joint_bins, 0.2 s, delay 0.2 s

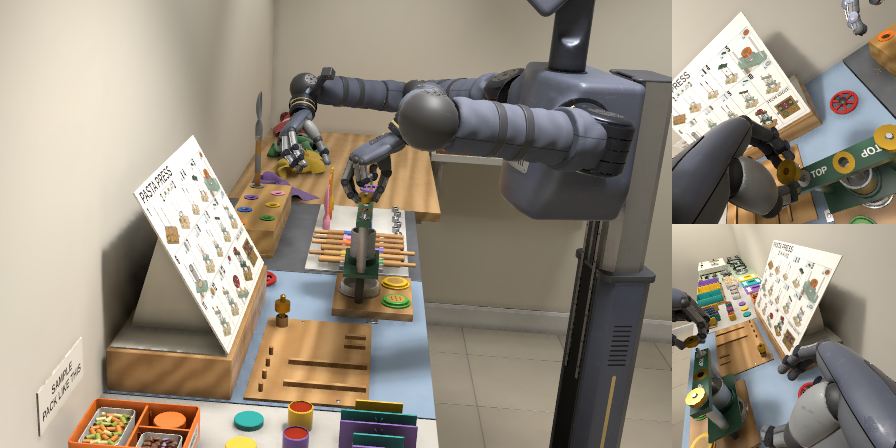R joints 64 65 -59 90 127 -69 -9, 502 -244 1057, -42 53 -73, 78 62 0, 62, tips 14 8 124, 24 85 125, 6 85 125, -10 40 66, -22 39 60. L joints 98 17 -92 125 60 -95 104, 419 -19 1047, 0 1 -100, -100 5 0, 21, tips 16 -29 124, 24 -66 125, 5 -66 125, -10 -42 56, -22 -42 51. Torso joints 720. Base. Camera 717 1595 1521, -14 -94 -31, -99 13 6

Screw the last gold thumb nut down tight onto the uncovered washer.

128 127 128 128 128 128 128 165 128 128 128 128 128 128 128 128 128 128 128 128 128 128 128 128 129 128 128 128 128 128 20 128 128 128 128 128 128 128 128 128 128 128 128 128 128 128 128 128 128 128
